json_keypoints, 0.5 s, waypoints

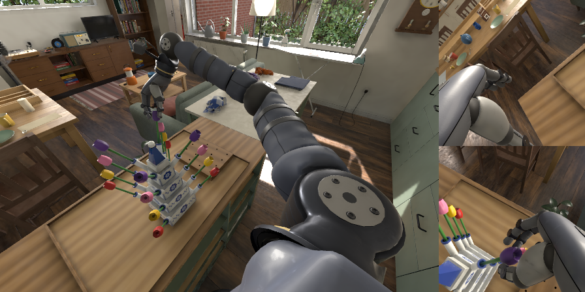R 616 -261 387, -42 33 -84, 89 31 -33, 28, tips 15 24 125, 24 68 126, 6 67 125, -10 43 56, -22 42 51. L 534 295 454, 0 0 -100, -100 0 0, 96, tips 15 12 123, 21 -106 124, 4 -106 125, -13 -107 122, -28 -104 102. Base. Head -46 43. Camera 108 -59 702, 51 -52 -68, -72 -70 0
{"right": {"points": [666.7, -300.4, 488.1, 594.4, -268.7, 394.6, 637.4, -253.6, 378.9], "thumb": [15.1, 23.9, 124.5], "index": [24.5, 67.6, 125.7], "middle": [5.5, 66.7, 125.2], "ring": [-10.3, 42.6, 56.3], "little": [-21.9, 41.9, 51.3]}, "left": {"points": [534.1, 295.4, 573.9, 476.1, 295.3, 453.9, 592.1, 295.3, 453.9], "thumb": [15.1, 12.0, 123.1], "index": [21.1, -105.7, 124.2], "middle": [4.0, -106.2, 125.3], "ring": [-12.5, -106.9, 121.5], "little": [-28.1, -104.4, 102.2]}, "base": [0.0, 0.0, 0.000], "head": [-0.800, 0.751]}

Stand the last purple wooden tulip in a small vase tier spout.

{"right": {"points": [676.4, -331.1, 542.1, 596.5, -307.8, 447.7, 665.5, -285.2, 425.4], "thumb": [15.0, 11.0, 124.6], "index": [23.5, 82.8, 125.8], "middle": [6.5, 82.8, 125.3], "ring": [-10.3, 40.2, 62.8], "little": [-21.2, 40.0, 56.7]}, "left": {"points": [533.9, 295.0, 574.1, 476.0, 295.0, 454.0, 592.0, 295.0, 454.1]}, "base": [0.2, 0.0, 0.000], "head": [-0.798, 0.751]}
